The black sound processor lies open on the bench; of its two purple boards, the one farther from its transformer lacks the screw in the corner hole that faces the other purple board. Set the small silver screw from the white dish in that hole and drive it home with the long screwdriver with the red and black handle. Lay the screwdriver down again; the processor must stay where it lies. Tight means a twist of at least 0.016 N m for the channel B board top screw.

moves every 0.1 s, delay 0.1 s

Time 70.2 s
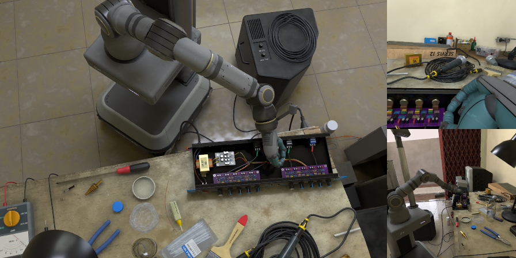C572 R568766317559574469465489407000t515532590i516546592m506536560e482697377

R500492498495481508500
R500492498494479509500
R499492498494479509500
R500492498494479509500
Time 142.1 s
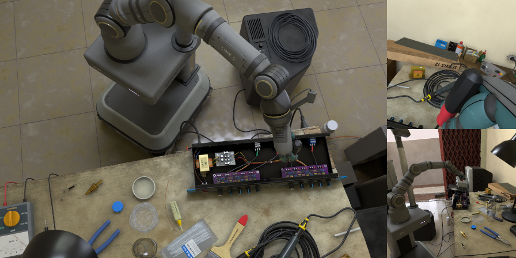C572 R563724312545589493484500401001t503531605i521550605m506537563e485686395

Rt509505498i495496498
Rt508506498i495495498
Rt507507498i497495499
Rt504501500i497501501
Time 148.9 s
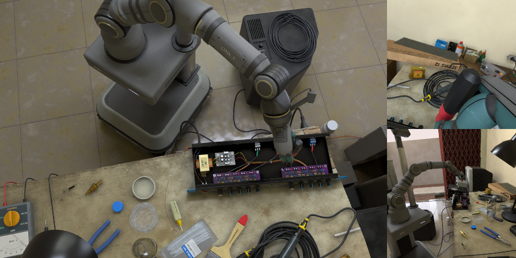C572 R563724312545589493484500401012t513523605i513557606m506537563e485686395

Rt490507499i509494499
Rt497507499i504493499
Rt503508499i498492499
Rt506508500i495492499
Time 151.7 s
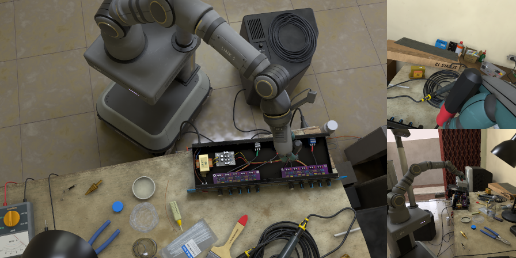C572 R563724312545589493484500401000t503531605i523550606m506537563e485686395

Rt508504498i495496498
Rt509505498i495496498
Ri496496498
Rt507507498
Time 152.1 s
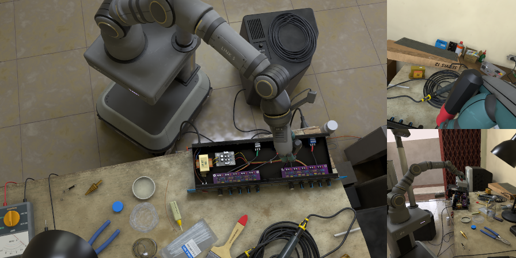C572 R563724312545589493484500401005t508527605i516552605m506537563e485686395

Rt504501500i497502501
Rt503499500i498504501
Rt503496499i499505500
Rt500496499
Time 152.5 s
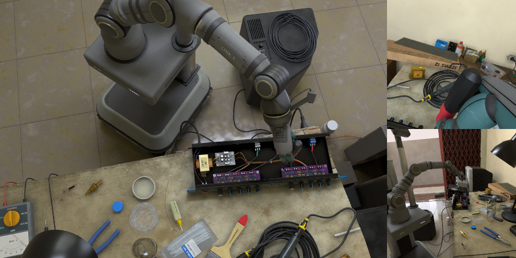C572 R563724312545589493484500401008t513526605i513555606m506537563e485686395

Rt494498500i505502500
Rt488502500i510499500
Rt487505500i512495500
Rt491507500i508494500
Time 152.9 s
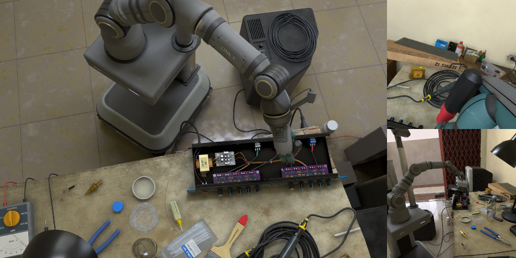C572 R563724312545589493484500401012t511523605i515558606m506537563e485686395

Rt498507500i502493499
Rt504509500i497492499
Rt507509499i496492498
Rt507505500i497495499
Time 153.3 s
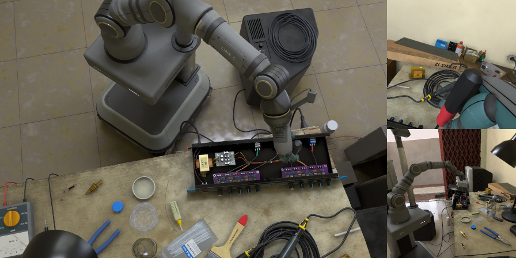C572 R563724312545589493484500401000t501531605i524550605m506537563e485686395

Ri497496499
Rt506503499i496496498
Rt507503499i495496498
Rt508504498i495496498
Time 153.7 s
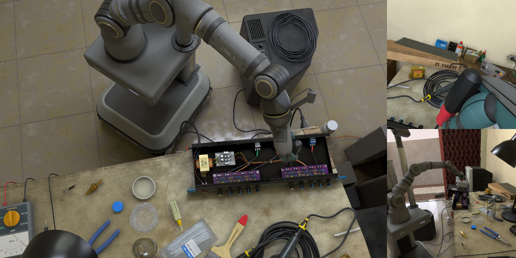C572 R563724312545589493484500401000t504531605i522550606m506537563e485686395

Rt509505498i495496498
Rt509506498i496496499
Rt508507498i497495499
hold
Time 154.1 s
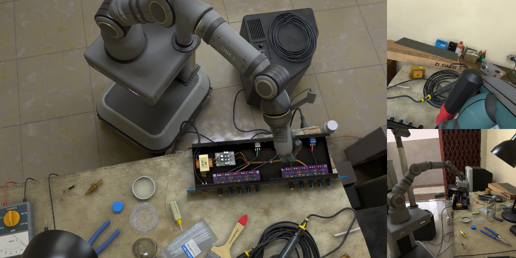C572 R563724312545589493484500401006t509527605i515552605m506537563e485686395

Rt503499500i498502500
Rt502496500i498505500
hold
Rt497497500i503503500
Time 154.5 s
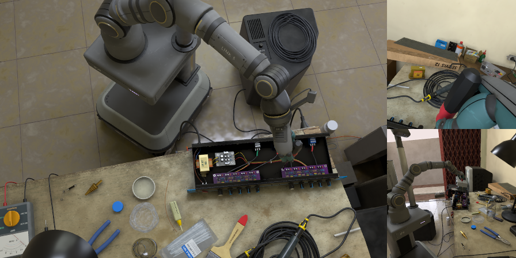C572 R563724312545589493484500401008t513525605i513555606m506537563e485686395

Rt491500500i509500500
Rt487504500i512496500
Rt488506499i511495499
Rt495507499i505494499
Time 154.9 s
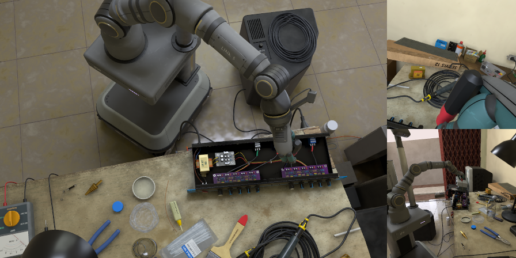C572 R563724312545589493484500401012t508523605i518557606m506537563e485686395

Rt502508499i499493499
Rt506509500i495492499
Rt507506500
hold
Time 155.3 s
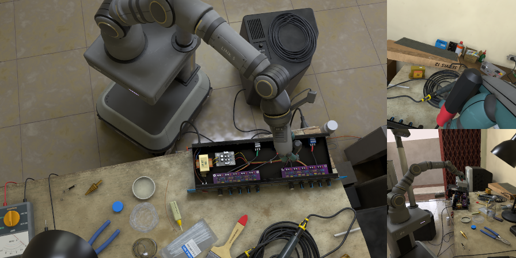C572 R563724312545589493484500401000t502531605i524550605m506537563e485686395

Rt506503499i496496498
Rt507503499i496496498
Rt507504498i495496498
Rt508505498i495496498
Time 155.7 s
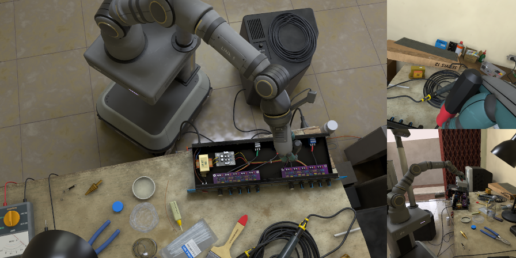C572 R563724312545589493484500401002t504530605i520551605m506537563e485686395

Rt508506498i495496498
Rt508506498i496495499
Rt508507498
Rt504500500i498501501
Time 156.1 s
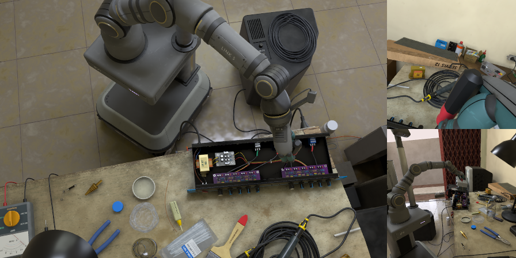C572 R563724312545589493484500401006t510527605i514553605m506537563e485686395

Rt503498500i499504500
Rt501496500i499505500
Rt498497499i501504499
Rt492499500i506502500
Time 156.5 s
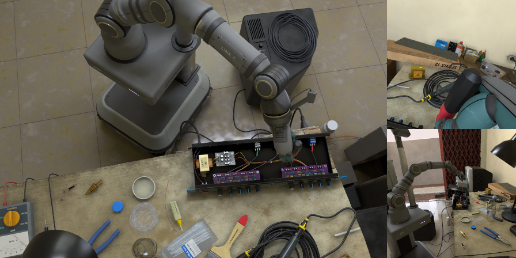C572 R563724312545589493484500401008t514525605i512555606m506537563e485686395

Rt488503500i511498500
Rt488505500i512495500
Rt493507500i507494500
Rt499507499i501493499
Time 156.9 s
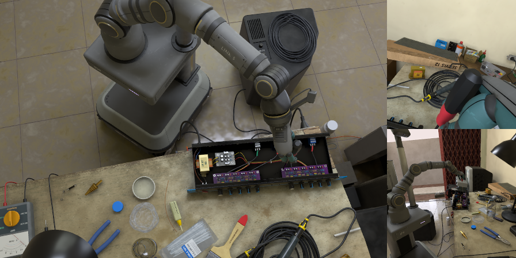C572 R563724312545589493484500401009t503525605i522556606m506537563e485686395

Rt505509499i497492498
Rt506508499i495492498
Rt506504500i496495499
Rt506503500
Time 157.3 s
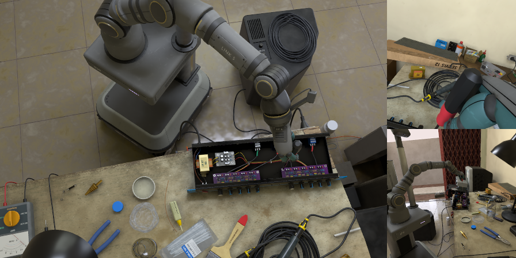C572 R563724312545589493484500401000t502532604i523550605m506537563e485686395

Rt507503499i496496498
Rt508503499i496496498
Rt508504498i495496498
Rt508505498i495496498
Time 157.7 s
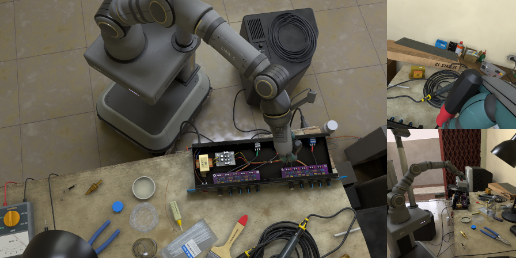C572 R563724312545589493484500401003t505529605i520551605m506537563e485686395

Rt508506498i495496499
Rt508507498
hold
Rt503505499i500496499
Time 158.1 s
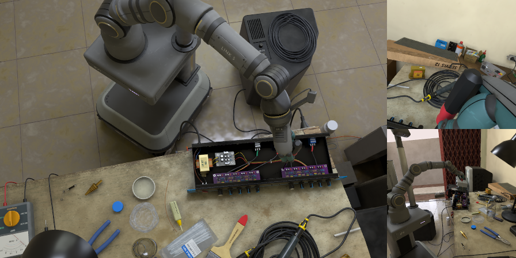C572 R563724312545589493484500401006t511527605i513553605m506537563e485686395

Rt502499500i500502500
Rt502496500i499505500
hold
hold
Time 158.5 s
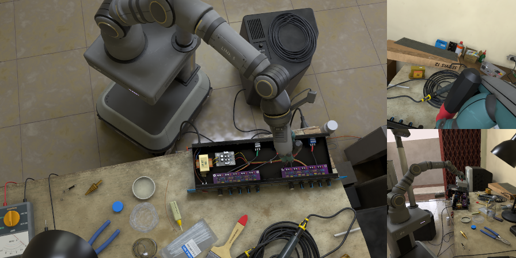C572 R563724312545589493484500401008t513525605i513555606m506537563e485686395

Rt499498500
hold
Rt500501500
Rt500499500i501500500
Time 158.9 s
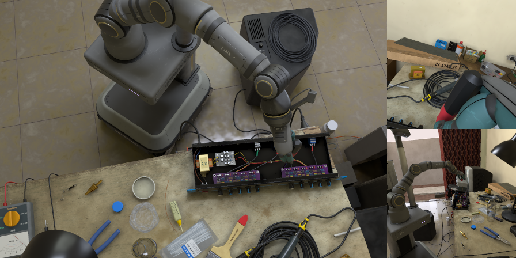C572 R563724312545589493484500401013t514523605i512558606m506537563e485686395

Rt499499500i501499500m500499500
hold
Rt499506500i500494500
hold
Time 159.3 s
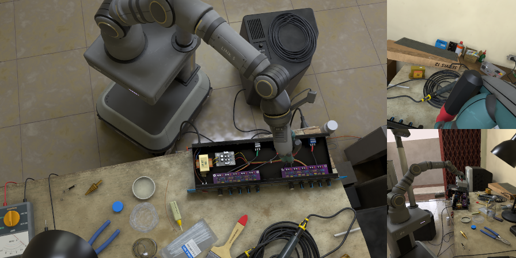C572 R563724312545589493484500401013t513522605i513557606m506537563e485686395

Rt500506500i500494500
Rt500503499i500498499
Rt500505498i501494498m500500499
Rt500507498i501493498m500500497
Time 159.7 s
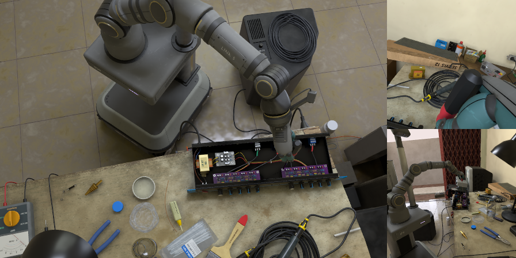C572 R563724312545589493484500401006t513526605i513553606m506536563e485686395

hold
Rm500500497
Rm500500497
Rt501506498
hold
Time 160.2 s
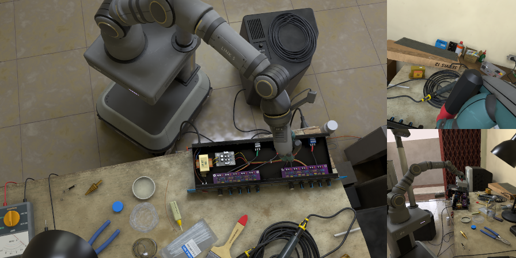C572 R563724312545589493484500401006t512526605i513553606m506537559e485686395

Rm500500498
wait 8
Rt500503499i500497499m500500501
Rt500496500i500504500m500500502
Rt499495500i501505500m500500503
Rt495497500i505503500
Rt490501500i509499500m500500502
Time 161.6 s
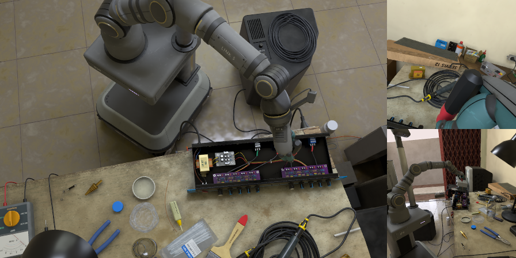C572 R563724312545589493484500401010t512524604i513555606m506537558e485686395

Rt488505500i511495500m500500502
Rt491507500i508494500
Rt497507500i503494500
Rt504508500i498493499m500500501
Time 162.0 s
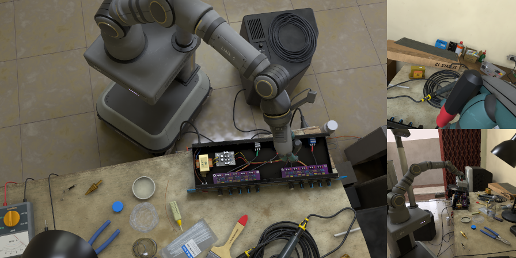C572 R563724312545589493484500401008t502525605i523554606m506537560e485686395

Rt507508499i496492498
Rt507505500i496495499
hold
Rt506503499i496496498m500500501
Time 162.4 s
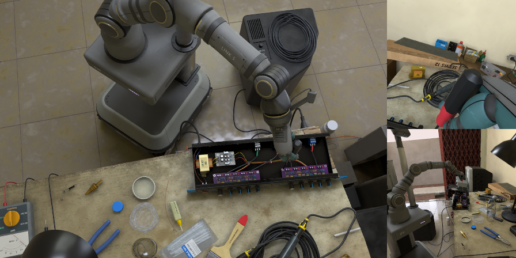C572 R563724312545589493484500401000t503531605i523549606m506537561e485686395

Rt507503499i496496498
Rt508504498i495496498
Rt508504498i495496498
Rt508506498i495496498
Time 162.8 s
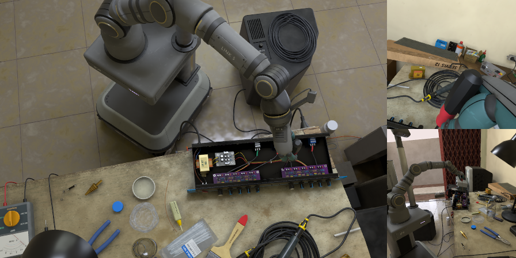C572 R563724312545589493484500401003t505528605i519550606m506537562e485686395

Rt508507498
Rt507508498i498495499
Rt504500500i498502501
Rt503497499i498504500
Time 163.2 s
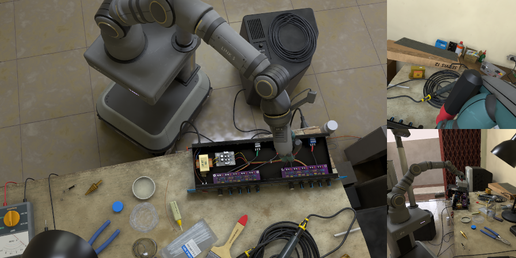C572 R563724312545589493484500401006t511526605i514552605m506537562e485686395

Rt502496500i499505500
Rt498497500i502503500
Rt492499500i508501500
Rt487503500i511497500
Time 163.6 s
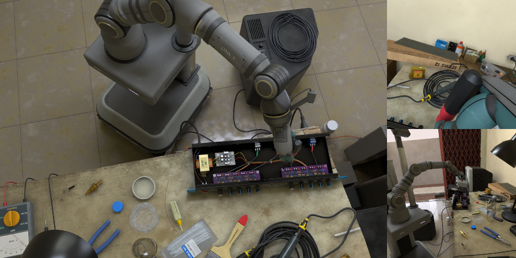C572 R563724312545589493484500401011t513523605i513556606m506537562e485686395

Rt488506500i511494500
Rt494507500i506493500
Rt501508500i500492499
Rt506509499i496492498
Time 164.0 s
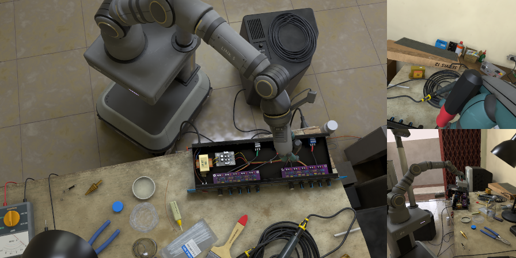C572 R563724312545589493484500401007t501525605i525553606m506537562e485686395

Rt507506499i495494498
hold
Rt506503499i496496498
Rt506504499i496496498
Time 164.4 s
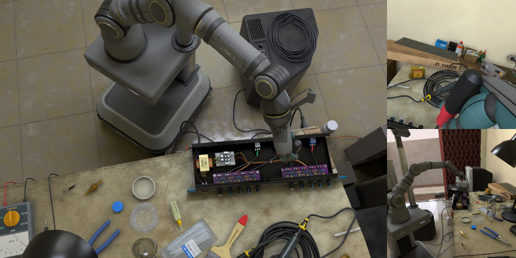C572 R563724312545589493484500401000t503530605i522549606m506537562e485686395

Rt508504499i496496498
Rt508504499i495496498
Rt509504498i495495498
Rt508506498i495495498
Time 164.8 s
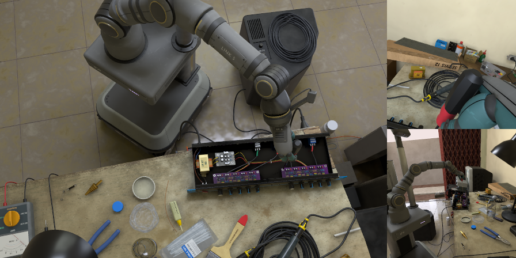C572 R563724312545589493484500401004t506527605i519551606m506537562e485686395

Rt507507498i497495499
Rt504501500i498501501
Rt503499500i499503501
Rt502496500i499505500
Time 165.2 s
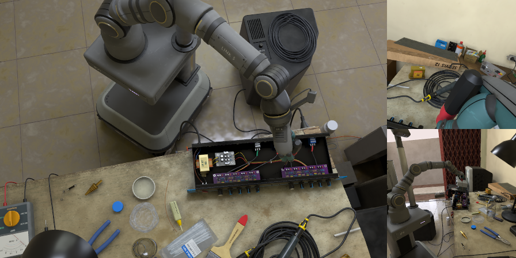C572 R563724312545589493484500401007t512525605i513552606m506537562e485686395

Rt500496499i501504499
Rt494498499i505502499
Rt489502500i510498500
Rt487506500i512495500
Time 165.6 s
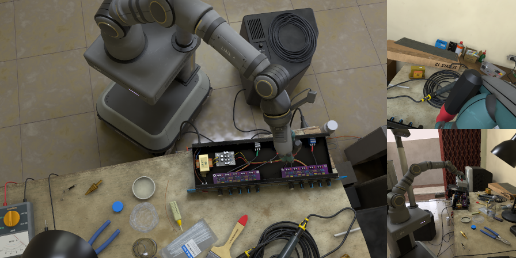C572 R563724312545589493484500401012t513522604i513556606m506537562e485686395

Rt491507500i508494500
Rt498508500i502493499
Rt504508500i497492499
Rt507508499i495492498
